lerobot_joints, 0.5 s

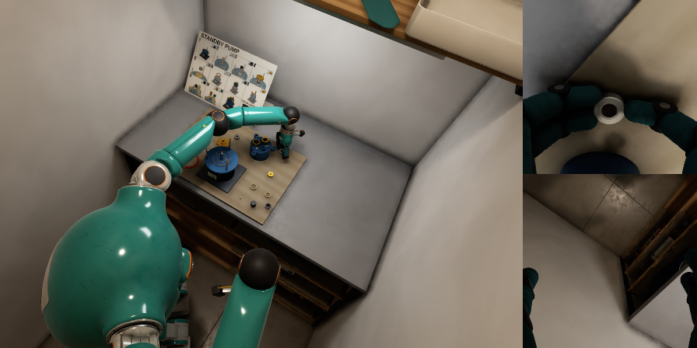R joints -5 140 77 104 -39 104 154, 325 -181 358, 0 0 -100, 0 100 0, 126, tips 0 -75 146, 12 74 147, -12 74 147. L joints 91 72 -67 48 -86 84 -93, 600 520 11, 1 0 -100, 2 -100 0, 19, tips 0 20 130, 12 -15 130, -12 -17 130. Torso joints 400. Base. Camera 241 -353 1145, 18 55 -82, 98 -16 11
{"right_j1.pos": -5.3, "right_j2.pos": 140.3, "right_j3.pos": 76.5, "right_j4.pos": 104.0, "right_j5.pos": -38.7, "right_j6.pos": 103.9, "right_j7.pos": 154.1, "right_grip.pos": 100, "right_thumb_x.pos": 0.0, "right_thumb_y.pos": -74.9, "right_thumb_z.pos": 145.6, "right_index_x.pos": 11.5, "right_index_y.pos": 73.6, "right_index_z.pos": 146.7, "right_middle_x.pos": -11.5, "right_middle_y.pos": 73.6, "right_middle_z.pos": 146.7, "left_j1.pos": 90.6, "left_j2.pos": 72.4, "left_j3.pos": -67.2, "left_j4.pos": 47.7, "left_j5.pos": -86.0, "left_j6.pos": 84.4, "left_j7.pos": -93.0, "left_grip.pos": 15, "left_thumb_x.pos": 0.0, "left_thumb_y.pos": 19.8, "left_thumb_z.pos": 129.5, "left_index_x.pos": 11.5, "left_index_y.pos": -15.0, "left_index_z.pos": 130.5, "left_middle_x.pos": -11.5, "left_middle_y.pos": -17.1, "left_middle_z.pos": 130.3, "t1.pos": 399.9, "forward.pos": 0.0, "left.pos": 0.0, "turn_left.pos": 0.0}

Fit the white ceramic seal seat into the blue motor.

{"right_j1.pos": -5.3, "right_j2.pos": 140.3, "right_j3.pos": 76.5, "right_j4.pos": 103.9, "right_j5.pos": -38.7, "right_j6.pos": 103.9, "right_j7.pos": 154.1, "right_grip.pos": 100, "right_thumb_x.pos": 0.0, "right_thumb_y.pos": -74.9, "right_thumb_z.pos": 145.6, "right_index_x.pos": 11.5, "right_index_y.pos": 73.6, "right_index_z.pos": 146.8, "right_middle_x.pos": -11.5, "right_middle_y.pos": 73.6, "right_middle_z.pos": 146.8, "left_j1.pos": 90.5, "left_j2.pos": 72.3, "left_j3.pos": -67.3, "left_j4.pos": 47.6, "left_j5.pos": -86.0, "left_j6.pos": 84.3, "left_j7.pos": -93.0, "left_grip.pos": 3, "left_thumb_x.pos": 0.0, "left_thumb_y.pos": 15.8, "left_thumb_z.pos": 126.4, "left_index_x.pos": 11.5, "left_index_y.pos": -12.1, "left_index_z.pos": 128.7, "left_middle_x.pos": -11.5, "left_middle_y.pos": -13.5, "left_middle_z.pos": 128.3, "t1.pos": 399.8, "forward.pos": 0.0, "left.pos": 0.0, "turn_left.pos": 0.0}
